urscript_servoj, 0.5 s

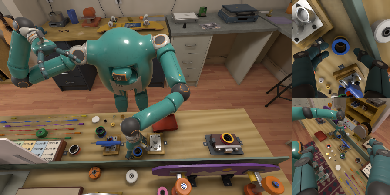R joints 44 74 56 142 -59 97 -65, 278 -239 1214, 61 59 -53, 74 -67 10, 126, tips 0 -75 146, 12 74 147, -12 74 147. L joints 87 28 -57 76 -109 98 20, 535 26 855, -1 1 -100, 75 -66 -1, 61, tips 0 39 146, 12 -38 146, -12 -38 146. Torso joints 444. Base. Camera 808 72 1543, -67 5 -74, 12 99 -4
servoj([0.7690, 1.2932, 0.9768, 2.4857, -1.0300, 1.6920, -1.1267]) # right
rq_move(0) # right
set_thumb([0.000, -0.075, 0.146]) # right
set_index([0.012, 0.074, 0.147]) # right
set_middle([-0.012, 0.074, 0.147]) # right
servoj([1.5221, 0.4884, -0.9991, 1.3255, -1.9011, 1.7044, 0.3512]) # left
rq_move(132) # left
set_thumb([0.000, 0.039, 0.146]) # left
set_index([0.012, -0.038, 0.146]) # left
set_middle([-0.012, -0.038, 0.146]) # left
set_torso([0.444])
set_base([0.000, 0.000, 0.0000])

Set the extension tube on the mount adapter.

servoj([1.4916, 0.4817, -1.0188, 1.3217, -1.9246, 1.6682, 0.3558]) # left
rq_move(168) # left
set_thumb([0.000, 0.030, 0.146]) # left
set_index([0.012, -0.029, 0.146]) # left
set_middle([-0.012, -0.029, 0.146]) # left
set_base([0.000, 0.000, 0.0001])
